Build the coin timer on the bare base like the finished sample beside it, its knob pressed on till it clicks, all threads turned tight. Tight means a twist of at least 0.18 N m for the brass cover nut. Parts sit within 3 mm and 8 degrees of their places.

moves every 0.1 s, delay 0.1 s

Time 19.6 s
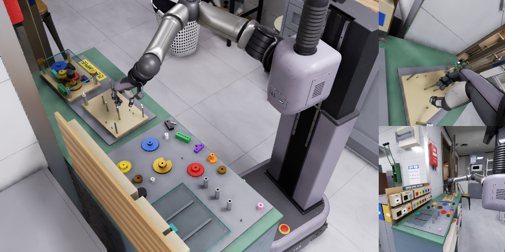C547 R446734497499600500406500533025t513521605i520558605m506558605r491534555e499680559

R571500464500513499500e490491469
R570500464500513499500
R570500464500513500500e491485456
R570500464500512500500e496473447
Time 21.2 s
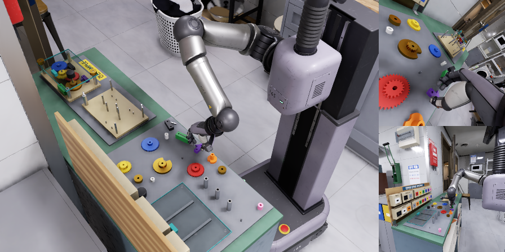C547 R505752466500600500424500565025t513521605i520558605m506558605r491534555e498668508

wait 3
R500500500
hold
hold
R499507500
R499513500501501500500t500505500i500497500m500496500
R499514500t500506500i500496500m500495500
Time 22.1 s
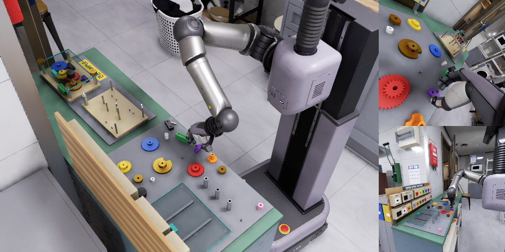C547 R505752466500600499424500565025t513521605i520558605m506558605r491534555e498669508

R500511500m500495500
Rt500505500i500496500m500495500
R501503500t500505500i500496500m500495500
Rt500505500i500496500m500495500
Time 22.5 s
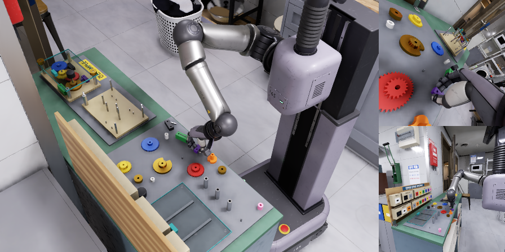C547 R505756466500600500425500566014t513527605i520554605m506553605r491534555e498671507

Rt500502499i499500500m500499499
Rt500507497i499499499m499497498r500500499
Rt501512496i499496499m499495498r500500497
Rt501514495i499494498m499494497
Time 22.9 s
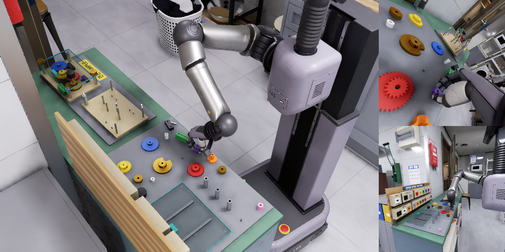C547 R505757466500600500425500566011t513529604i519553605m505551605r491534555e498671506

hold
R500497500t501512496m500493497r500500498
R500492500r500500498
R500477501m500494498r500500498e501489511
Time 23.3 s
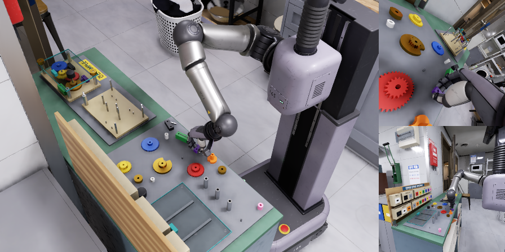C547 R505756466500600500425500566009t513529604i519552605m505551605r492534552e498671506

R498461502500498500500e502481520
R492450506500494500500t500512496r500500498e503474532
R483447512500487500500e503472545
R472455521500479500500e502478559
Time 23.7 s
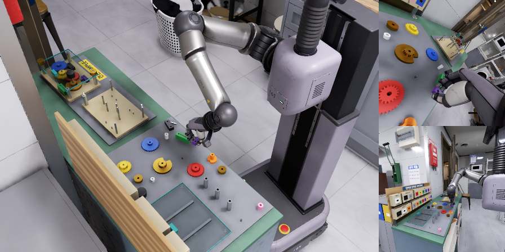C547 R503745467500600500423500563010t513529604i519552605m505551605r492534550e498666512

R463465528500472500500r500501498e501488572
R456479533500468500500
R453489534500466500500
R452495535500464501500
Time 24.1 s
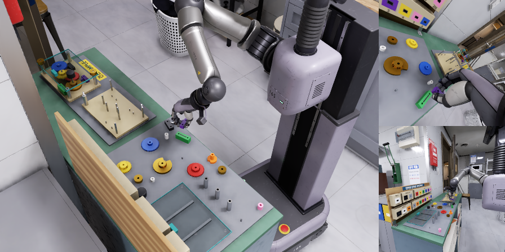C547 R491734476501600500408501538010t513529604i519552605m505551605r491535548e499661532

R452498535500464501500m500493497r500501499
R452499535500464501500
R452500535501464501500
R452500535501464501500
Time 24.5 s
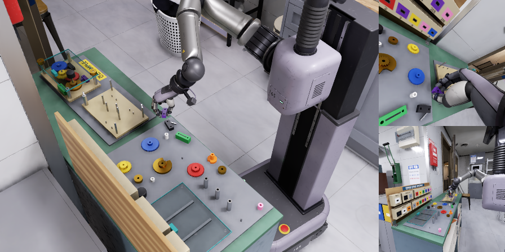C547 R476734487501600499400501500009t513529604i519552605m506551605r491536547e503668558

R451500535501463501500
R451502536500463501500
R452506535500464501500
R455516532500467501500
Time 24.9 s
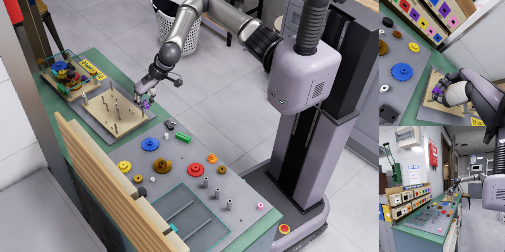C547 R460734499501600500408501462009t513529604i519552605m506551605r491536547e511681576

R461527527500471501500
R472537520500479502500
R482540513500487502500
R491532507
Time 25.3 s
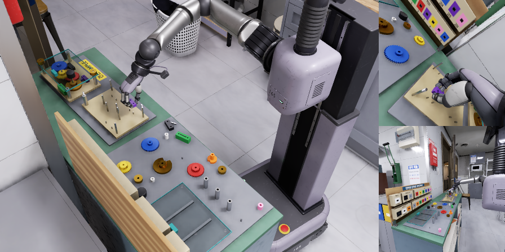C547 R449743507501600500423500436009t513529604i519552605m506551605r491536547e513687579

R497520503500497501500
R499509500
hold
R501501500
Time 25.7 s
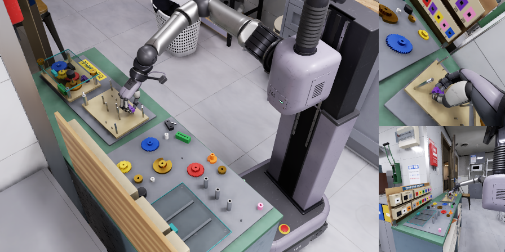C547 R447750508500600499426499433009t513529604i519552605m506551605r491536547e512688579

R501500500
hold
hold
R502500499501497501500
R503501499501494503500
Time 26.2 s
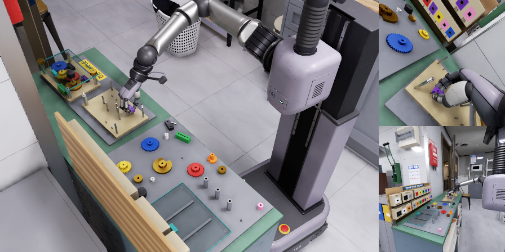C547 R447750509500600499426499433009t513529604i519552605m506551605r491536547e512688579

R503502499
R502503500
R501503499
R501504499
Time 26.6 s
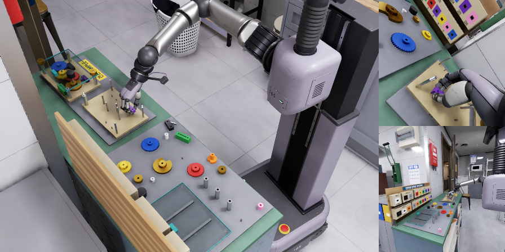C547 R447751509497600500429498429009t513529604i519552605m506551605r491536547e513689579

R501505499
R501506500
R501506500
R500505499
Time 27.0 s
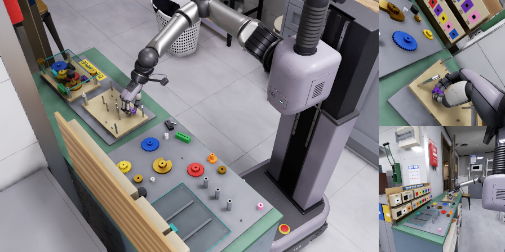C547 R448752509497600500429498429009t513529604i519552605m506551605r491536547e512689579

hold
hold
R501500500
hold
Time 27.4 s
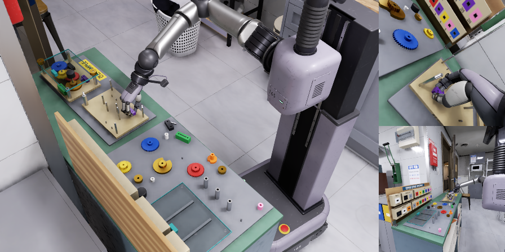C547 R447754508497600500429498429009t513529604i519552605m506551605r491536547e512688578

hold
R501499499t500509498i500496499m499494498
R501498499t500503499i500499499m500498499
Rt500499500i500501500m500501500
Rt500498500i500502500m500502500
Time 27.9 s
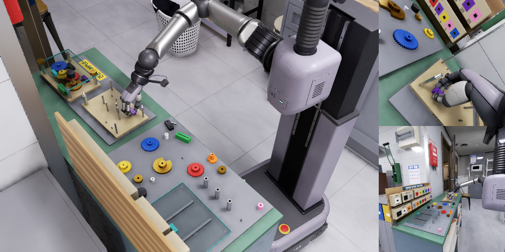C547 R447753508497600500429498429011t512528605i520552605m505551605r491536547e512688578

Rt500497500i500504500m500504500
R500495500t500496500i500505500m500504500
R500480500t500494500m500505500r500499504
R501462499500499500500r500498505
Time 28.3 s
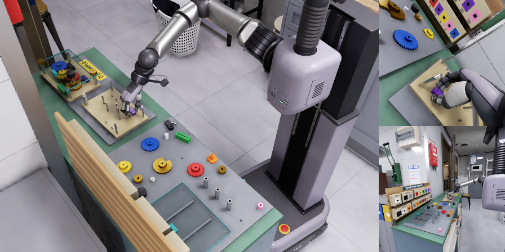C547 R447753509497600500429498429019t512525605i519557605m505555605r491536547e512689579

R505449498500495500500r500498506
R510447496500490500500t500496500i500503501m500503500r500499505
R521459491500478499500t500488500i500511501m500511500r500500504
R532475487501466498500t500486500i500513500m500514500
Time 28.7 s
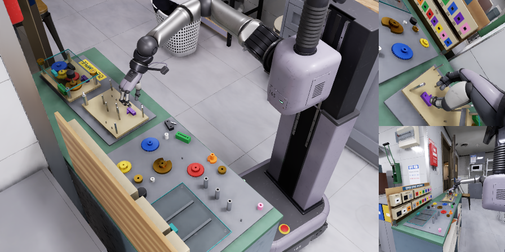C547 R449738508497600500434498425027t512520605i520560605m505559605r492533554e514689581

R540489484501457498500
R543495482500453498500
R545498482500452499500i500502500
R545499481500451499500e491493491
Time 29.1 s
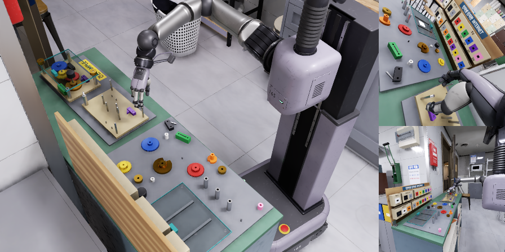C547 R461734503499600500473500404052t512507605i520571605m505572605r492534555e515689581

R545502481500451499500
R544507482500452499500
R537519485499460499500
R529532488499470500500
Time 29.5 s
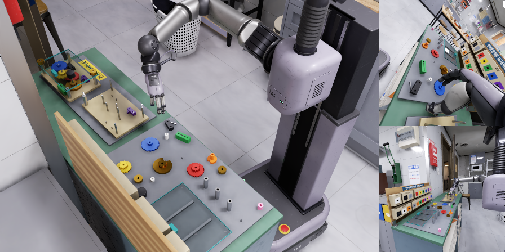C547 R476736497500600500530500405053t512507605i520572605m505572605r492534555e511685576

R517542493499482500500
R509544496
R504534499
R502521500
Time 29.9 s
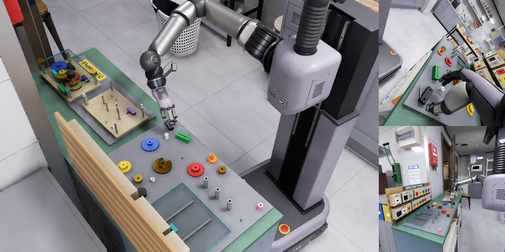C547 R480748495500600500544500410053t512507605i520572605m505572605r492534555e508685574

hold
hold
hold
R500500499
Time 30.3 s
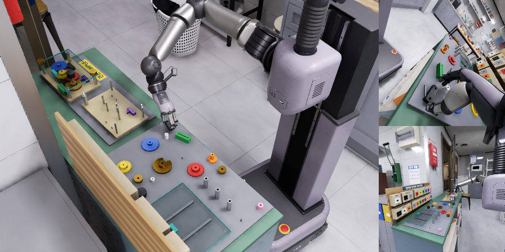C547 R480752495500600499544500410053t512507605i520572605m505572605r492534555e507686573

hold
hold
R501506499501499500500
R501513500t500504500i500496500m500496500
R501515500i500495500m500495500
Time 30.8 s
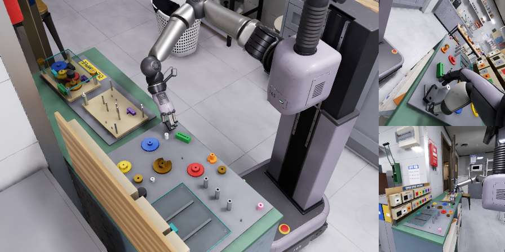C547 R480753495500600500545500411053t512507605i520572605m505572605r492534555e507686572

R501511500t500504500i500495500m500495500
R501506499t500504500i500495500m500495500
Rt500504500i500495500m500495500
Rt500504500i500495500m500495500
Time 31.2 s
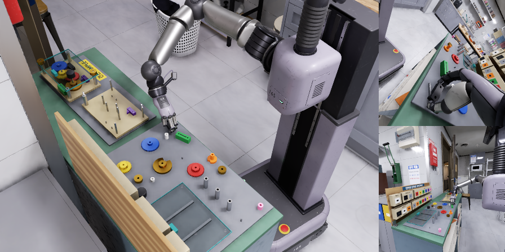C547 R480756495500600500545500411041t512512605i520565605m505565605r492534555e506686571

Rt500499500i500498500m500495500
Rt501504500m500499500
Rt501510499i500497500m500498499r500500498
Rt501515497i500495499m500496498
R500499500t501514498i500494499m500495498r500500497
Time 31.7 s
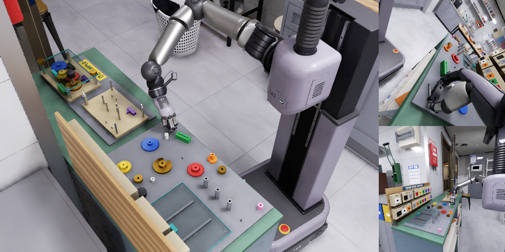C547 R480756495500600500545500411039t513512605i520564605m505564606r492534555e506686571

R500497500i499492498m500492498
R500492500r500500498
R499476500500501500500t501513498i499492499r500500498
R497460501500504500500t501514498r500500498
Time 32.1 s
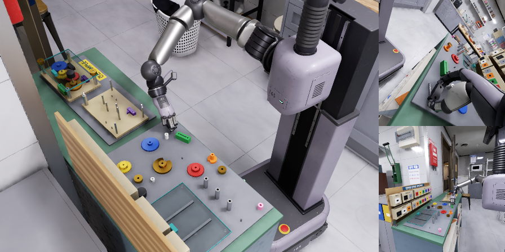C547 R480756495500600500545500411037t513513605i520563605m506563605r492534552e506686571

R488449504500513500500
R479447507500522500500m499494499r500501498
R468456511500533500500
R460467513500541500500
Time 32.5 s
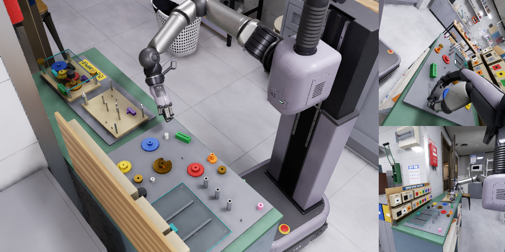C547 R477742496500600500535500406037t513513605i520563605m506563605r492534550e509685575

R455480515500546500500r500501498
R453489516500548500500
R452495516500548500500
R452498516500549501500
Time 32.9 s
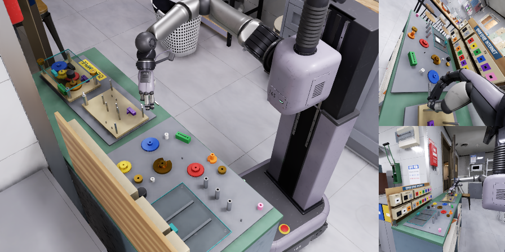C547 R464734501500600500489501401037t513513605i520563605m505563605r491536547e513686579

R454499516500549501500e499500499
R456499516500549501500
R461499517499549501500
R465498518499549501500
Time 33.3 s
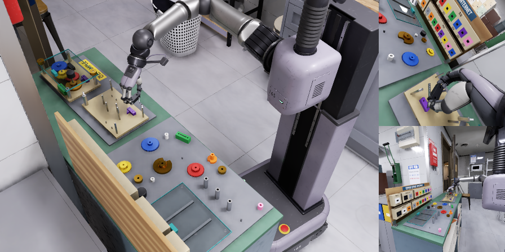C547 R449734507501600501440501420037t513513605i520563605m505563605r491536547e513686579

R471498518500549501500
R475498519500549501500t500514498r500501500
R479499520500549501500
R481499521500549501500
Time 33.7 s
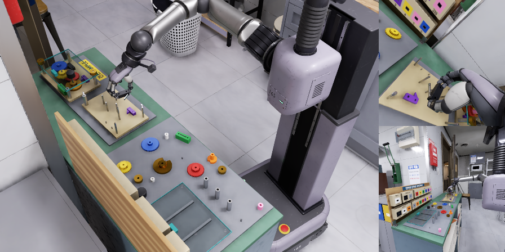C547 R439734513501600500408501461037t513513605i520563605m505563605r491536547e511682576

R484499521500549501500e489485482
R485500521500549501500e487485478
R486502521500549501500e485486474
R486506521500549501500e484488471
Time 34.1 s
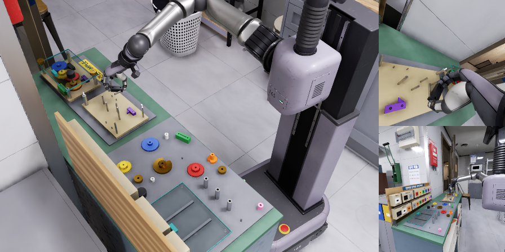C547 R433734520501600500401501513037t512513605i520563605m505563605r491537547e508677571

R487515521500548501500
R489525519500544501500
R492535514501533500500
R495539508501520500500
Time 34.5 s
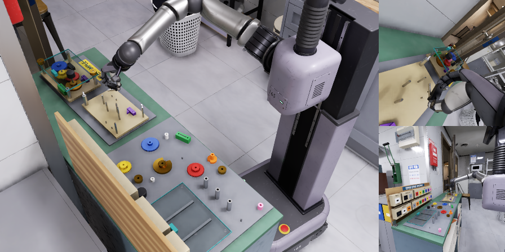C547 R429738526500600500421501561037t512513605i520563605m505563605r491537547e502674561

R498532504
R500520502500504501500
hold
hold
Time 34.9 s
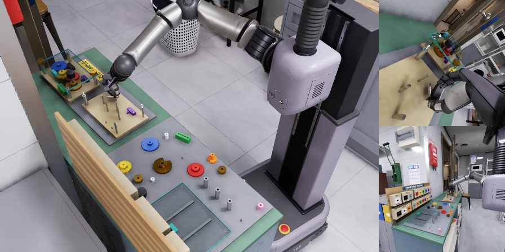C547 R427749529501600500433500574037t512513605i520563605m505563605r491537547e499676555

R501500499
hold
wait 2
R500500500501501498500
R499500500502502496500
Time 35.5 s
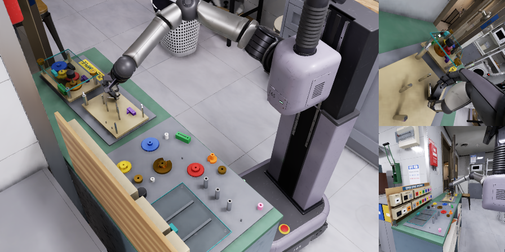C547 R427750529500600500433500574037t512513605i520563605m505563605r491537547e498677555

R499501500
R500502499501501497500
R501503499
R501504499
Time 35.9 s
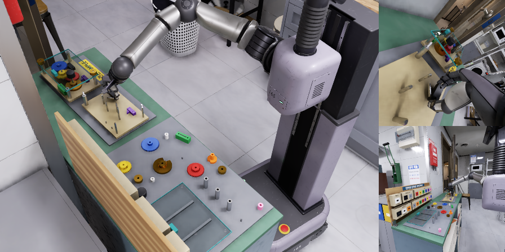C547 R427750529504600502434501575037t512513605i520563605m505563605r491537547e497677553

R501505500
R501506500
R501506500
R501504499
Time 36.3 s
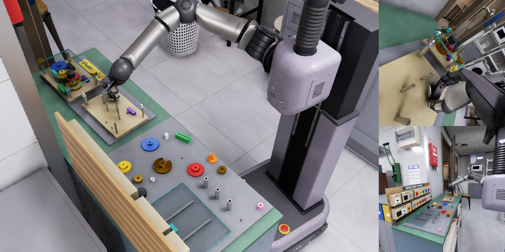C547 R427752529504600502434502575037t512513605i520563605m505563605r491537547e497677552

R501502499
hold
hold
R501499500t501511498i500495499m500495498
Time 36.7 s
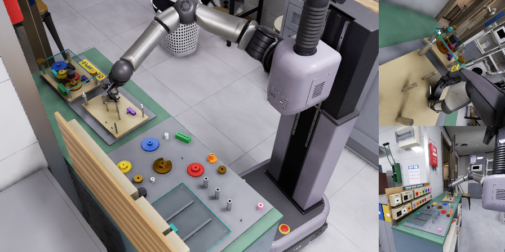C547 R427753529504600502434502575037t512513605i520563605m505563605r491537547e497678552

Rt500504500i500498500m500498500
Rt500499500i500501500m500501500
R501498500t500498500i500502500m500502500
Rt500497500i500503500m500503500
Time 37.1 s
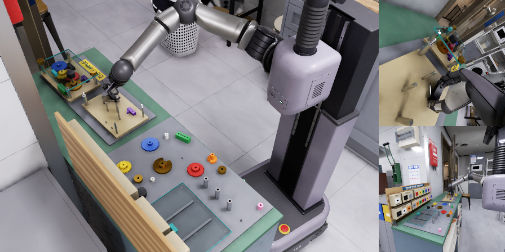C547 R427753529504600502434502575039t511512605i520564605m505564606r491537547e497678552

R501495499t500496500i500504500m500504500
R501480499t501495500i500507500m500507500r500498503e503496506
R502463499500499500500r500498505
R505450496500496501500t501498500r500498506
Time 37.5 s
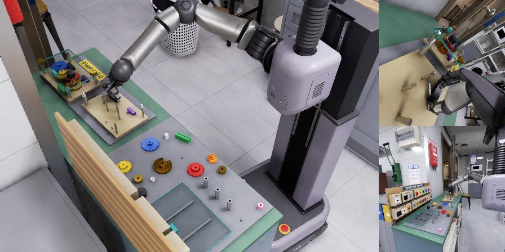C547 R427752529504600502434502575048t512508605i520568605m505569606r492536548e497677552

R512448492500490501500t500505500i500495500m500495500r500499506
R525460482500480501500t500509500i500492500m500491500
R537475474499470501500t500505500i500498500m500498500r500500502e520497535
R545488468499463501500i500498500m500497500e521506538
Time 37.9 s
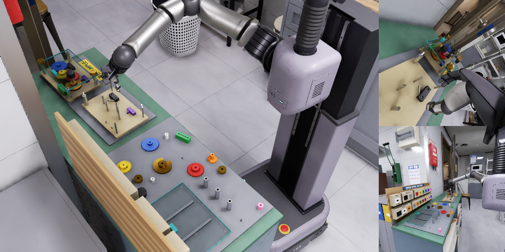C547 R430737527503600502428501569045t512510605i520567606m505567606r492534555e501672558

R549494465498460501500t500504500i500495500m500495500e520513537
R550497463499459501500i500495500e518516533
R551498462499458501500t500504500i500495500
R551499462499458501500i500498500
